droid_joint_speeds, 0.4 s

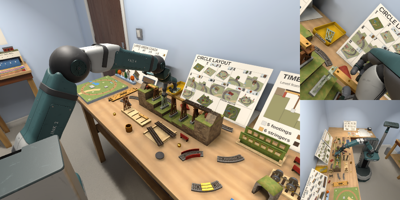R joints 75 30 82 31 5, 251 -632 131, 6 1 -100, 19 -98 0, 18, tips 17 24 107, 17 70 108, 7 43 74. Torso joints 537. Base. Camera -361 -154 562, 74 -43 -51, -53 -84 -7

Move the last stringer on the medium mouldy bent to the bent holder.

[0.00, 0.00, 0.01, -0.01, 0.00, 0.91, 0.001, 0.006, 0.000, 0.001, -0.017, 0.000, 0.000, 0.000, 0.000, 0.000, 0.000, 0.000, 0.000]
